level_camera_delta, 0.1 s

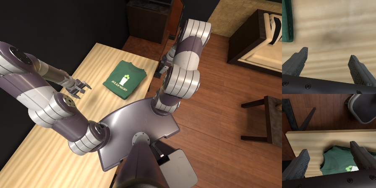R 177 646 484, -25 97 6, -20 1 -98, 94. L -432 663 265, 0 100 1, -66 1 -75, 94. Base. Camera 836, 0 94 35, 100 0 0

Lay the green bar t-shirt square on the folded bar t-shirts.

done
